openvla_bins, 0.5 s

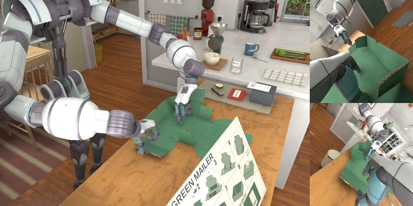R -19 177 1003, 26 80 54, 49 -59 64, 35, tips 23 20 141, 23 97 143, 8 54 93. L 152 70 1225, 16 90 42, 54 -43 72, 51, tips 20 -8 153, 20 -104 154, 9 -54 92. Base. Camera 725, -2 -85 -52

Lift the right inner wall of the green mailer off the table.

127 131 128 130 126 128 78 128 127 128 128 128 128 128 128 128 128 128 128 128 128 128 77 128 128 128 128 128 128 128 128 128 128 128 128
